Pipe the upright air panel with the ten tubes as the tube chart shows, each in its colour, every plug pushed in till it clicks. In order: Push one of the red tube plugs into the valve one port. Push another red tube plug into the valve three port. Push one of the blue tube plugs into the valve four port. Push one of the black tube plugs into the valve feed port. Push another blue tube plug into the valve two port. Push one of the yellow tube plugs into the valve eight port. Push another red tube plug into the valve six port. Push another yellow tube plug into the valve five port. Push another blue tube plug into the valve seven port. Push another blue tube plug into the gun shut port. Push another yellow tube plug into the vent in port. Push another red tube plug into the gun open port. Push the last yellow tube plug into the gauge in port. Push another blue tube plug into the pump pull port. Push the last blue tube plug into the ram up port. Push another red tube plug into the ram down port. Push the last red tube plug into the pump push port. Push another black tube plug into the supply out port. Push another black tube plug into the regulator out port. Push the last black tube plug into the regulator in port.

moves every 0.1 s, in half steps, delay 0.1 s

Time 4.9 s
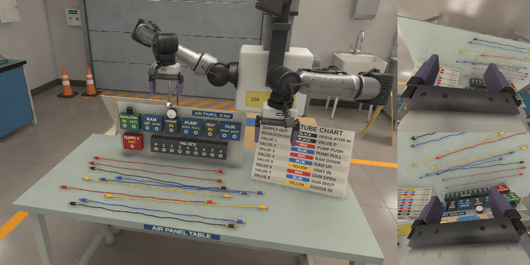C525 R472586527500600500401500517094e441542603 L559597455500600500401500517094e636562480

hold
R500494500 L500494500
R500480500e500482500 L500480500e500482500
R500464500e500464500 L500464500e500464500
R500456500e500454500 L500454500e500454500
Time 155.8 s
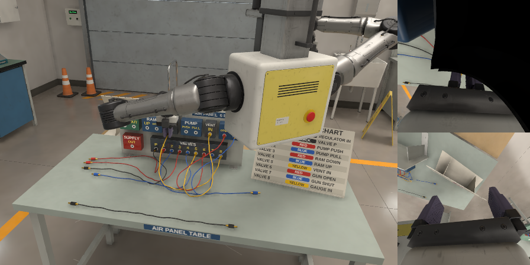C525 R624575611500600500591500543094e693530567 L467656581501600506599500485013e426600507

L501502504
L500500500
hold
hold
hold
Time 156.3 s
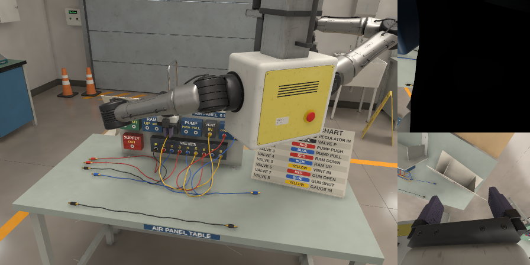C525 R624575611500600500591500543094e693530567 L467657583501600507599500483013e427601509

L501500504
L500500510498500500500
L501500513
L502500511502500498500
L502498511509500498500
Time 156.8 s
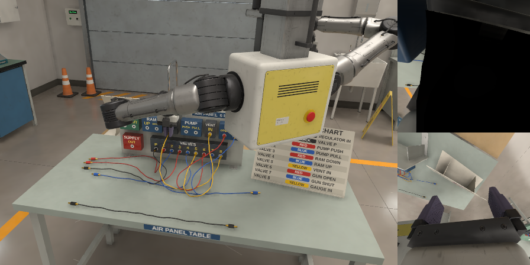C525 R624575611500600500591500543094e693530567 L467657584501600506599500483013e428601510

L502496511511500498500
L503494515513500499500
L504492519515500497500
L503494521515500497500
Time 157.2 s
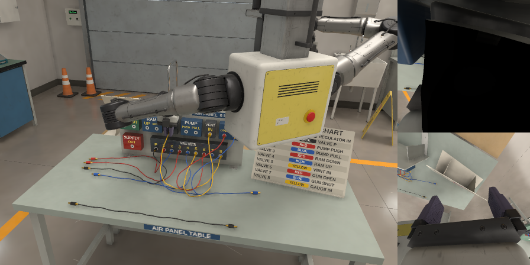C525 R624575611500600500590500543094e693530567 L468657586502599511599500483013e428602509

L503494521
L503494525509500498500
L504494528
L505494526506500499500
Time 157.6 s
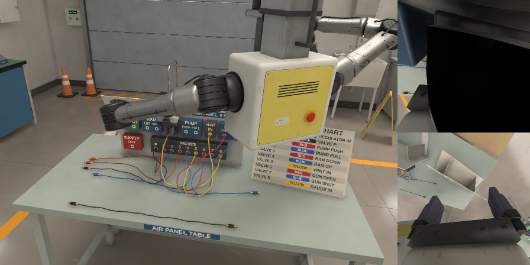C525 R624575611500600500590500543094e693530567 L468657588504599517599499483013e428602509

hold
L502494519506500499500
hold
hold
L501494515502500500500
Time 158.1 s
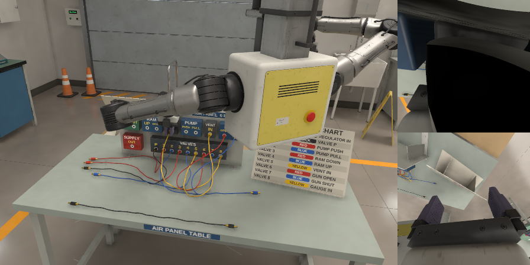C525 R624575611500600500590500543094e693530567 L468657588503598517599500483013e428602509

L500494508500500500513
L500494508500500500500
hold
hold
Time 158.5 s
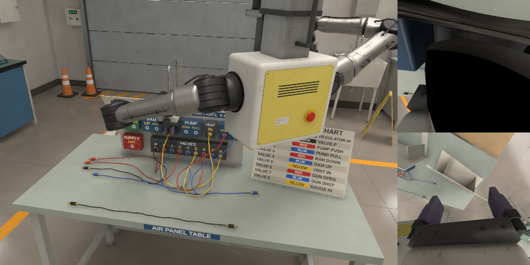C525 R624575611500600500591500542094e693530567 L468657588503599516599500483013e428602510

hold
hold
L501494504
L502488492500508500500
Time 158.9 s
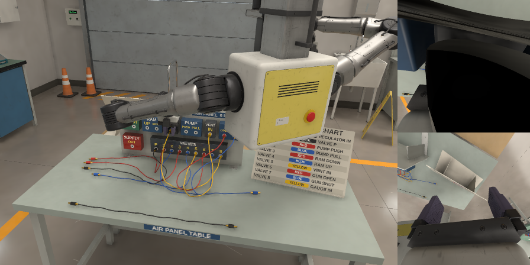C525 R624575611500600500591500543094e693530567 L468657588503599517599500483026e428602510

L503482476498518502500
L518470457498528502500
L538456449498534502500
L561446456498534500500
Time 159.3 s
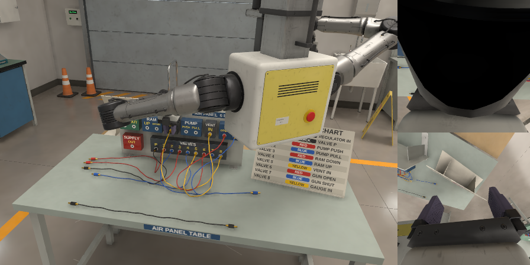C525 R624575611500600500591500542094e693530567 L470653584505599516596500471026e426600506

L579446467498532500500
L591456469498530502500e510488539
L598468467498528502500e516494549
L599484461498530500500
